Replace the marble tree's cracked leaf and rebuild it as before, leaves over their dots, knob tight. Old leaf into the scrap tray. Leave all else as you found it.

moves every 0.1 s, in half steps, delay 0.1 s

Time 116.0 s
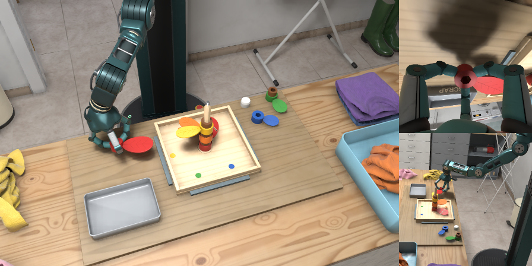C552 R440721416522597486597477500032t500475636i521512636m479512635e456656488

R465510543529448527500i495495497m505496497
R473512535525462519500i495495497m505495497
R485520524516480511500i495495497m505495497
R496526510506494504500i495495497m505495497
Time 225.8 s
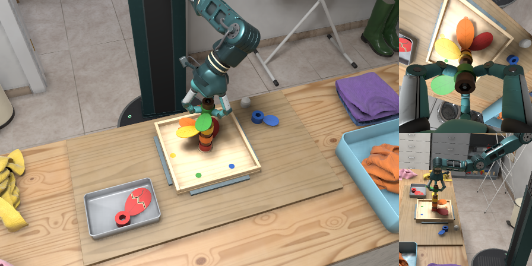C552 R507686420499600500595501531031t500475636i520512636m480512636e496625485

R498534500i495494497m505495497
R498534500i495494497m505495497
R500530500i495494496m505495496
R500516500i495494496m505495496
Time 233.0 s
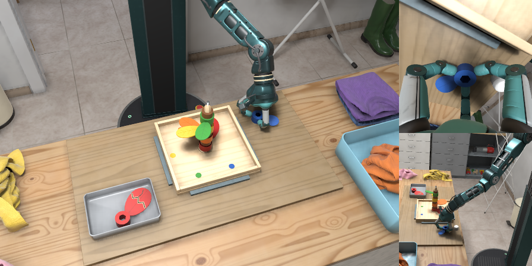C552 R551731452500600500479500598035t500474637i522513637m478513637e505642510

Rt500500498i498499498m503499498
Rt500502497i495497496m505497496
Ri496498497
R500498500m505497498
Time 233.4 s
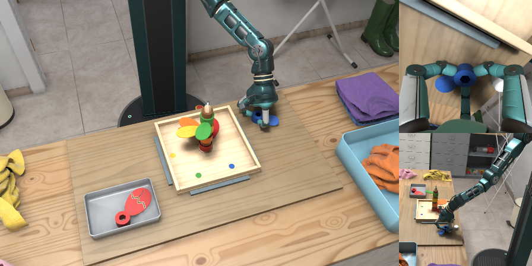C552 R551731452500600500479500598033t500475636i521512636m479512636e505642510

R500480500m504497498
R498460498
R488442492500504500500
R476428485500506500500m504497498
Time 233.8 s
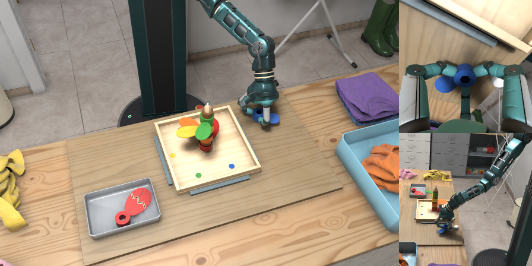C552 R551726452500600500479500598032t500475636i521512636m479512636e503645512

R465418475500510500500
R455410467500512502500t500503499i495497497m505496497
R451408462500514502500t500504499m506496497
R447412462502514500500i494496497m506496497
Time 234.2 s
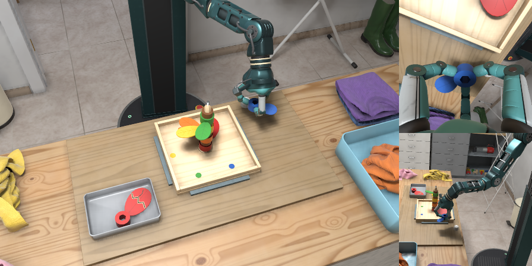C552 R544709447500600500486500599032t500475636i521512636m479512636e497648514

R445414458502516500500m506496496
R441416456500516502500m506496497
R439420454500516502500i495496497m506496497
R436424452500518500500i495496497m506496497
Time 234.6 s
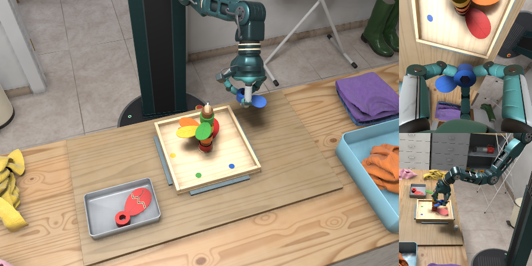C552 R532690438500600500497500600031t500475636i520512636m479512636e494647509

R432428450500518500500
R430434448500518502500
R434448450500518502500
R439466454500516502500
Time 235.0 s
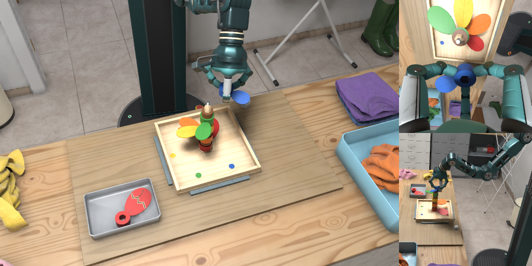C552 R517674427500600500510500599031t500475636i520512636m479512636e491642499

R455490467500512500500
R473506481500506500500
R488508492i495496497m506495497
Ri495496497m506495497
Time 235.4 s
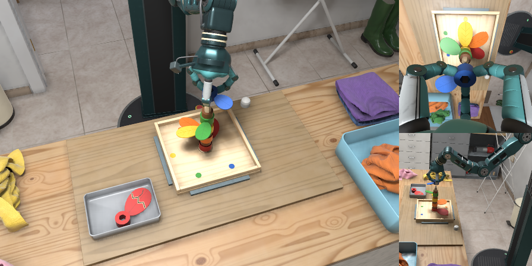C552 R507671420500600500519500598031t500475636i520512636m479512636e488638494

Ri495496497m506495497
Ri495496497m506495496
Ri495496497m506495496
Ri495496497m505495496
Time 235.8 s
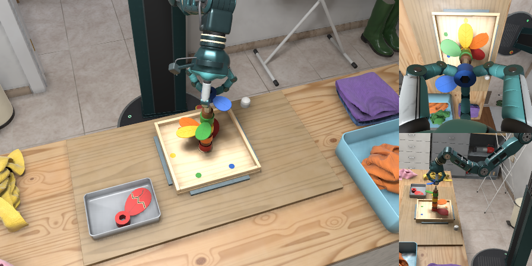C552 R507671420500600500519500598031t500475636i520512636m479512636e488638494

Ri495496497m505495497
Ri495496497m505495497
R500502502i495496497m505495497
R500512502498502500500i495496497m505495497
R498522502i495496497m505495497
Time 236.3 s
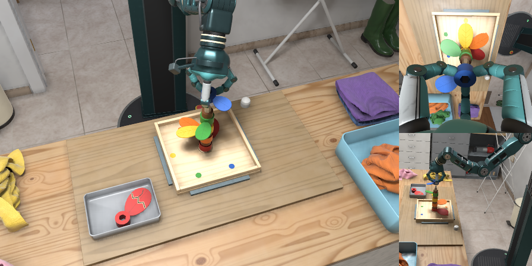C552 R507671420500600500519500598031t500475636i520512636m479512636e488638494

R498524502498502498500i495496497m505495497
R498522500t500504498i495496497m505495497
R500522500500500500500i495496497m505495497
R500522500i495496497m505495496
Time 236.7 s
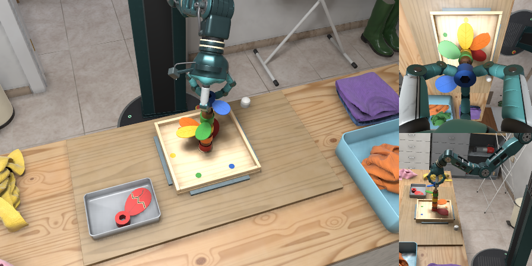C552 R506676420501600499521501598031t500475636i520512636m479512636e487640496

R500520500i495496497m505495496
R500522500i495496497m505495496
R500522500i495496497m505495497
R498522502i495496497m505495497
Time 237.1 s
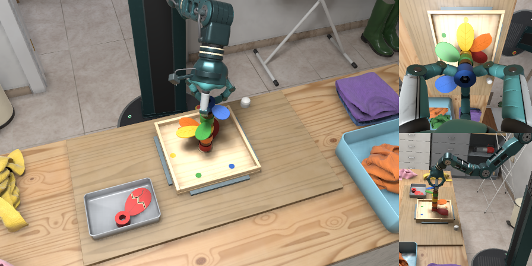C552 R507681420500600499521501598031t500475636i520512636m479512635e487641497

Ri495495497m505495497
R498504500i495496497m505495497
Ri495496497m505494497
Ri495496497m505494497
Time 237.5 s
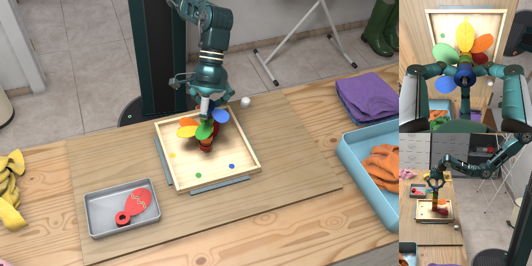C552 R507684420500600499520501598031t500475636i520512636m479512635e487642498

Rt500503498i497497498m504496498
Rt500501499i499499499m501498499
Rt500499500i501500500m499500500
Rt500499500
Rt500498500i502501500m499501500
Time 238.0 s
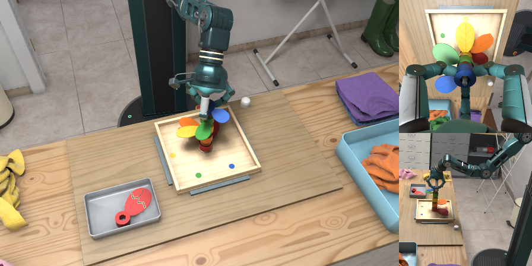C552 R506684420500600499521501598034t500474636i521512636m478513636e487642498

Rt500497500i502501500m498501500
Rt500496500i503502500m497502500
Rm497502499
R502500500i502501500
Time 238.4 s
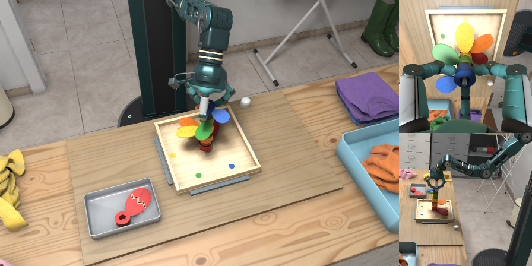C552 R506684420500600499521501598040t500471636i524514636m475514636e487642498

Ri502501500m499501500
hold
R500500500m500500501
R500496500
R500478500
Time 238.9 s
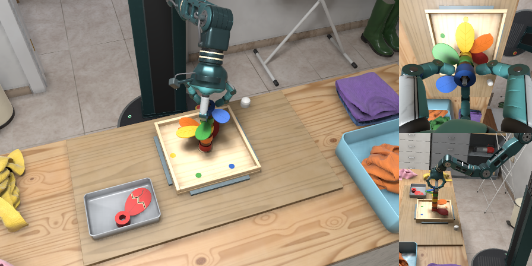C552 R506684420500600499521501598044t500470636i526515636m474515636e487642498

R500460500
R504454502500498500500
R512458506500496500500
R535478517500488500500
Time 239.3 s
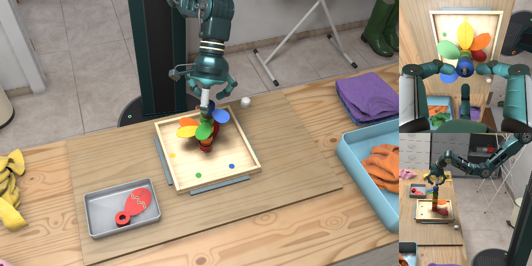C552 R507676420500600499520501598044t500470636i526515636m474515636e487641496

R557500532502480500500
R568524548502476500500
R570540558500476500500
R564552564500476500500
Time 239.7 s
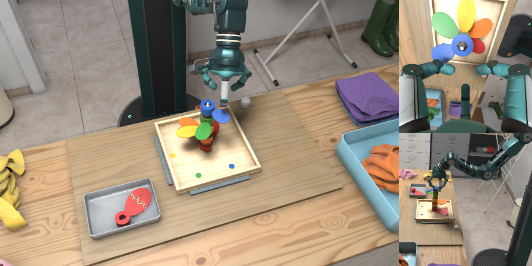C552 R519677428500600499505501600043t500470636i526515636m474515636e491642500

R556556566500476500500
R548560566500476500500
R544564565502476500500
R540566567502478500500
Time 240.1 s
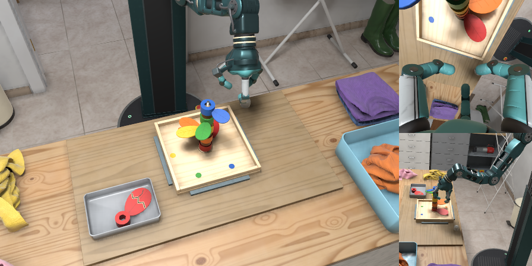C552 R531690442500600499487501599043t500470636i526515636m474515636e492649511

R536568567500480500500
R532570567500480498500
R528572567502480498500
R522572565502480500500
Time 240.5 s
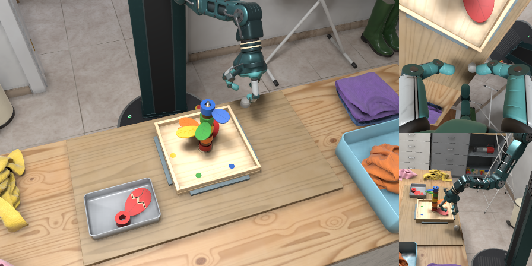C552 R539705457500600500471500596043t500470636i526515636m474515636e490654522

R518570559500482500500
R513558542500488500500
R507542524500494498500
R504522510500498498500
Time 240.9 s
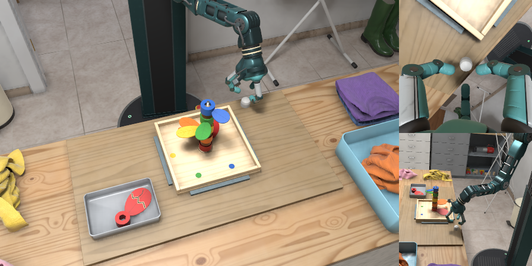C552 R542718468499600500461500592043t500470636i526515636m474515636e488657529

hold
hold
hold
hold
R498510500
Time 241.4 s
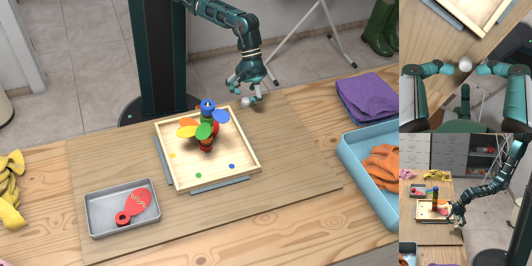C552 R543720469500600500460500592043t500470636i526515636m474515636e487657530

R498522500
R500536500
R500546500
R500540500
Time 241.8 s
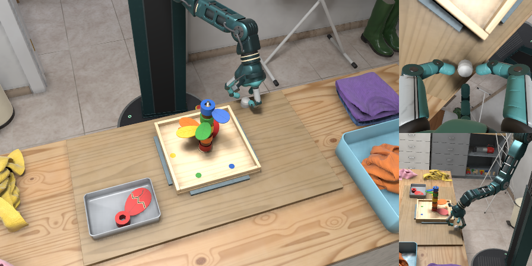C552 R542726469500600500460500592043t500470636i526515636m474515636e487657529

R500528500
R500514500
hold
hold
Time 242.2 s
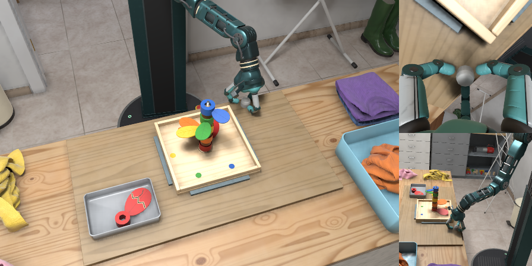C552 R542731469500600500460500592043t500470636i526515636m474515636e489656528

R500500502t500503500i498499500m502499500
Rt500506500i496498500m504498500
Rm504498500
Rt500504500i496498500m504498500
Rt500503500i496498500m504498500
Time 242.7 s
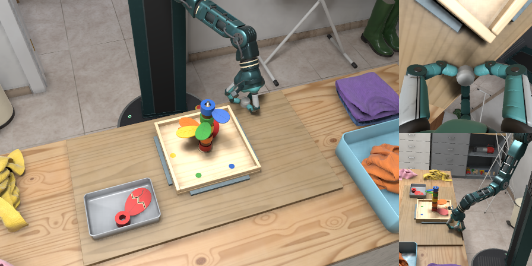C552 R542731469500600500460500592035t500475636i523513636m477513636e489656528

Ri496498500m504498500
Rt500498500i500500501m502499500
Rt500500499i498499498m502499498
Rt500502498i495497497m505497497
Rt500504498i494497496m505497496
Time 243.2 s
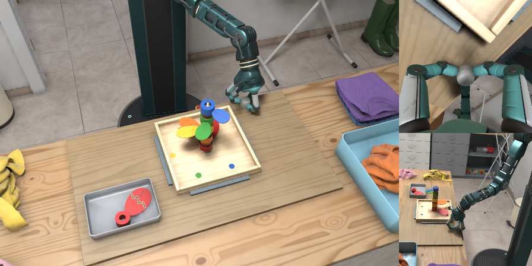C552 R542731469500600500460500592031t500475636i521512637m480512636e489656528

R500498500t500502499i496498498m504498498
R500480498
R498460498
R494438492
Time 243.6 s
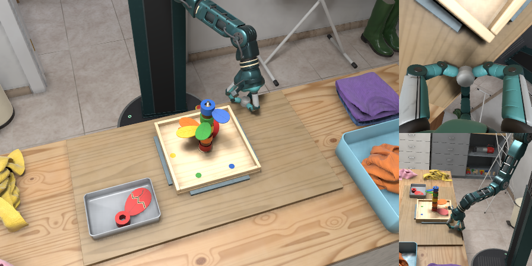C552 R543730469500600500460500592029t500476635i520511635m481511635e488656529

R489422484500504500500
R479414469500508500500t500502499
R469414459502510500500t500503499i496497498m504498498
R464418451502510502500i495497497m505497497
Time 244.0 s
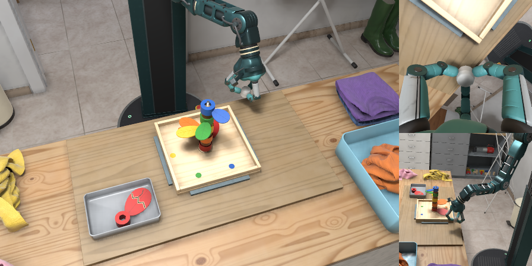C552 R540714465501600500463501593029t500476635i520511635m481511635e486657529

R462422445500512502500t500503498
R460428443500512500500
R458428441500512500500
R454432438500512502500
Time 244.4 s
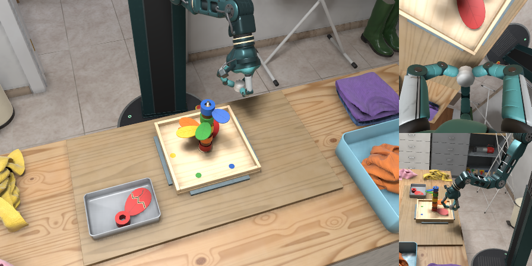C552 R532697454501600500471500596029t500477635i520511635m481511635e487655522

R454436436500512502500
R452438434500512500500
R450440432500512500500
R450446430500512502500
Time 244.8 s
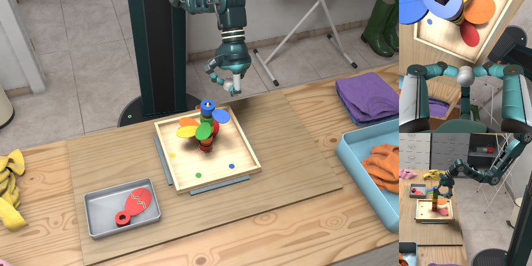C552 R521682440500600500480500598029t500477635i520511635m481511635e488650511

R450452430500512502500
R454462436500510500500
R460474447500508500500
R473492463
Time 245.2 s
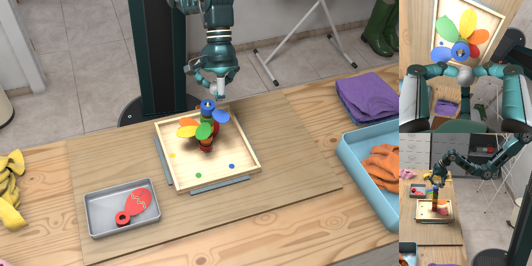C552 R511672425500600501488499599029t500477635i520511635m481511635e487642498

R485506479498502500500
R494506492
hold
hold
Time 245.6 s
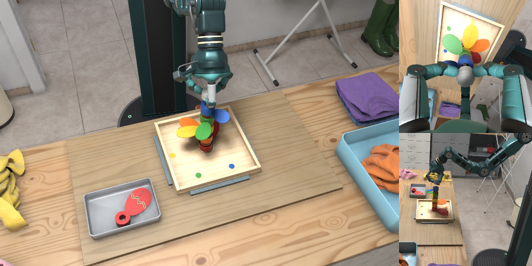C552 R506672420500600500491500600029t500477635i520511635m481511635e485640495

hold
hold
R500512500
R500522500
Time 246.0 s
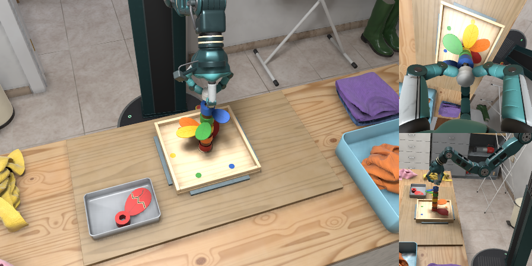C552 R507672420500600500491500600029t500477635i520511635m481511635e485640495

R500522500
R500516500
R500514500
R500512500
